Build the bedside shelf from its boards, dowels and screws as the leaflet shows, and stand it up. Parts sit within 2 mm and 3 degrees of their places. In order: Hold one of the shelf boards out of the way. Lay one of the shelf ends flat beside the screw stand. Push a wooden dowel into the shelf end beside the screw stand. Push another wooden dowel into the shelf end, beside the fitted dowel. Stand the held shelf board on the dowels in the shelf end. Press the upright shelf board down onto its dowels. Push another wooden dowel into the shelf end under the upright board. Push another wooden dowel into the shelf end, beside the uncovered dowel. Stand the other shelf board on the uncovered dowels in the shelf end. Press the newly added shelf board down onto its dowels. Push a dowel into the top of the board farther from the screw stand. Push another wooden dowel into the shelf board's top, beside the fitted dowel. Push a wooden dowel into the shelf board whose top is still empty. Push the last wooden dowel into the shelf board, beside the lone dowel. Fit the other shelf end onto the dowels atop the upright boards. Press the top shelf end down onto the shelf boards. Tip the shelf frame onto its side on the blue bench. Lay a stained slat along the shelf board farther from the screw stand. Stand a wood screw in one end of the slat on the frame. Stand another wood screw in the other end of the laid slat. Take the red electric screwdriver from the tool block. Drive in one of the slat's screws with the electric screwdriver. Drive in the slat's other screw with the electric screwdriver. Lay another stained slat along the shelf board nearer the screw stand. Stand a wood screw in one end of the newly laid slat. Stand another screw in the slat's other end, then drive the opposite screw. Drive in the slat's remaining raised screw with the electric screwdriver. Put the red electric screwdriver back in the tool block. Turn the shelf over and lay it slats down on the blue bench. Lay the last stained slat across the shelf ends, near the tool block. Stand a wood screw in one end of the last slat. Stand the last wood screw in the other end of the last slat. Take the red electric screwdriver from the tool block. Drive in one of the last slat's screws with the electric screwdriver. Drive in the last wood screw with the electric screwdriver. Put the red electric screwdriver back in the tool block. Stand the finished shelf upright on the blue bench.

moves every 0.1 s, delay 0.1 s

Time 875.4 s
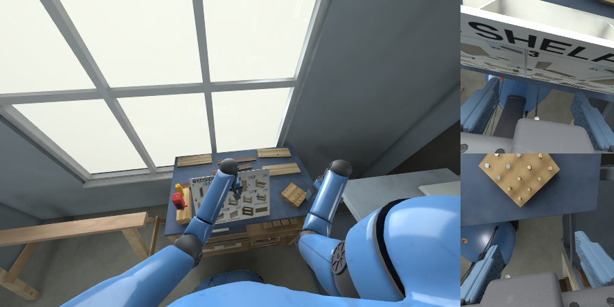C548 R612684345500600500598500519094e570651281 L500684346500600500598500519094e466644276 E489547

hold
R497497509501497501500 L502491503503500499500
R492492523504494501500 L504478509507500497500
R487488533506491502500 L506467513511500495500
R482486538506488503500 L506461514513500494500
R478484540506487503500 L506457513513500494500
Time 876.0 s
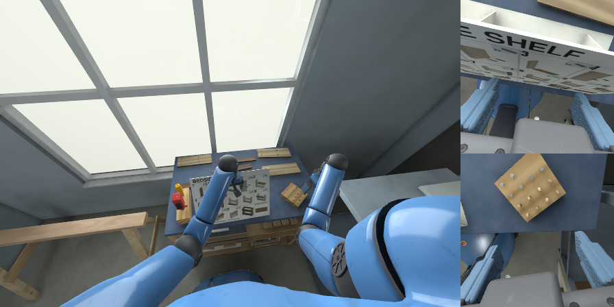C548 R608680356497600506595501530094e571649286 L502673350506599513598492519094e466644276 E489547

R474484541506486504500 L506453512513499494500
R470484540507485504500 L506451511514499493500
R467484538507484504500 L506451510514500493500
R464485535506484504500 L506451509513500494500
R462486532505484504500 L506450508512500494500
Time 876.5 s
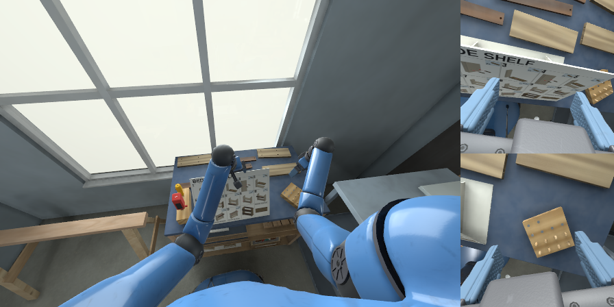C548 R591672378487598515583502556094e571643298 L505646356517591538596475515094e467643277 E489547

R460488529505484505500 L506450508512500494500
R458489527505483505500 L506451509512500494500
R457489523505483505500 L506451509511500494500
R456490520505484505500 L506452509510500494500
R454492517504484505500 L505454509510500495500
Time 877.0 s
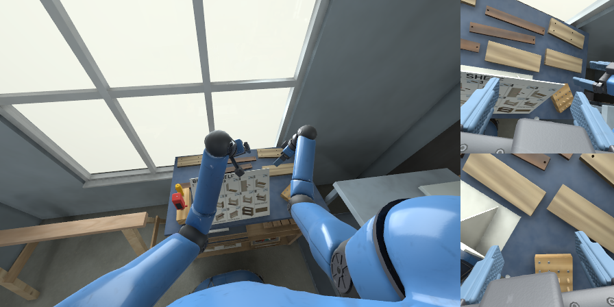C548 R568666393473595518560502580094e566637309 L509618361527578557592462508094e471637283 E489547

R453493514503484504500 L505457508509500496500
R452494511503483504500 L505462508507500496500
R451495509503483505500 L503467507506499497500
R450496506503484506500 L502478505504499498500
R449497502503484506500
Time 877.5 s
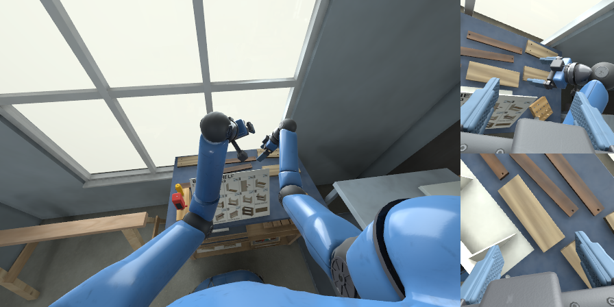C548 R541662400460591512531501595094e558632316 L511597366532567567589455503094e475629291 E489547

R449499499503483505500 L500499500
R448500496502483505500 L499500499
R448501493501484505500
R449501491501484506500
R450502488501484506500
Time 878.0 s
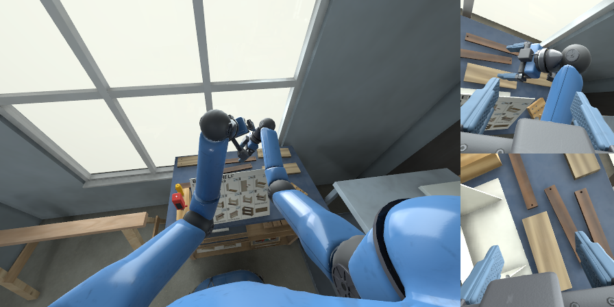C548 R512663398449586500500499600094e548629319 L511597366532566568589454503094e476628292 E489547

R452504485501485505500
R455505483501486505500
R459505482500487505500
R464504483499489505500
R470504485499490504500
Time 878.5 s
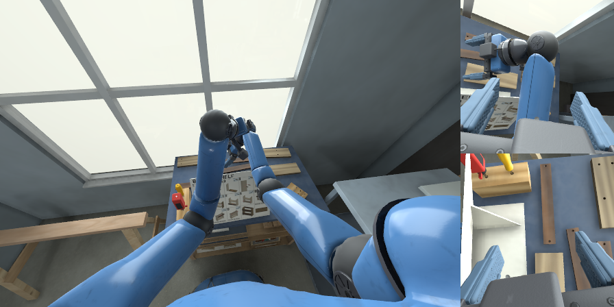C548 R487665389443581486472497596094e538627320 L511597366532566568589454503094e476628292 E489547

R481503489500494502500
R492501495500498501500
R499500499
hold
hold
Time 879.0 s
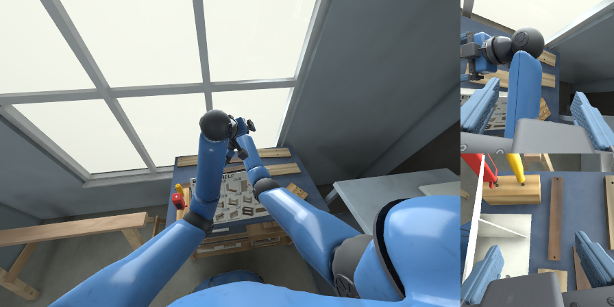C548 R480666386442579481465497594094e534626320 L511597366532566568589454503094e476628292 E489547

hold
B500499500
B502494497
B506485493
B510474489
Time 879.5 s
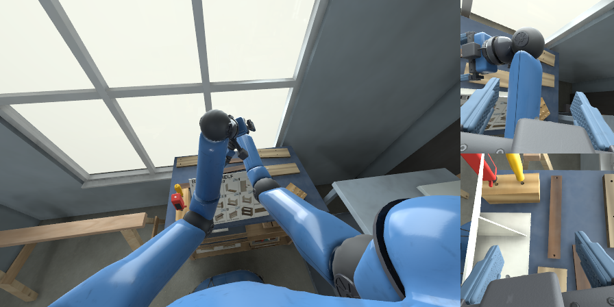C547 R481666386442579481465497594094e537626321 L512596366532566568589454503094e478628293 E489547

B513464485
B516456482
B518450479
B519445476
B520441475
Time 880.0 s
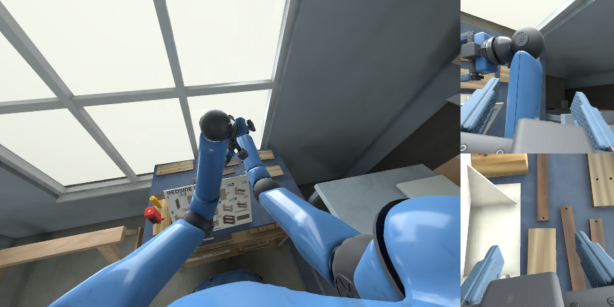C548 R480667385442579481465497594094e530626318 L511597366532566568589454503094e472628290 E489547

B521440475
B521440474
B520442475
B519445477
B518451479
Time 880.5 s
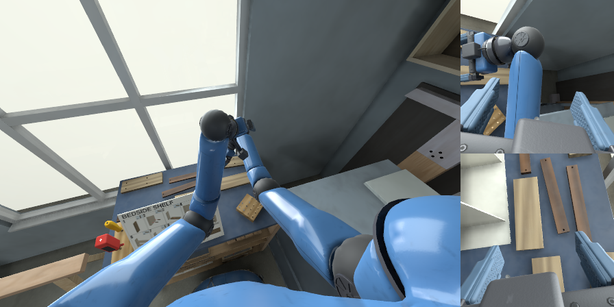C548 R480667385441579481465497594094e530626318 L511597366532566568589454503094e472628290 E489547

B515457481
B512466485
B509476490
B505486494
hold
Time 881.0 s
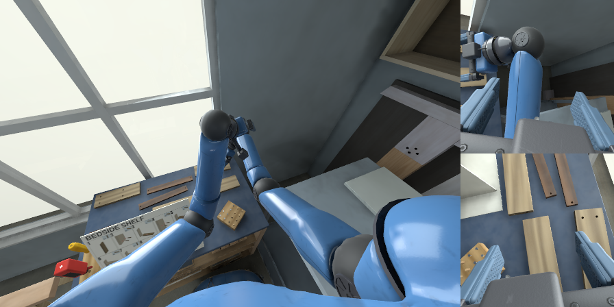C548 R479667385441579481465497594094e532626318 L511597366532567568589455503094e473628291 E489547

hold
hold
hold
hold
hold
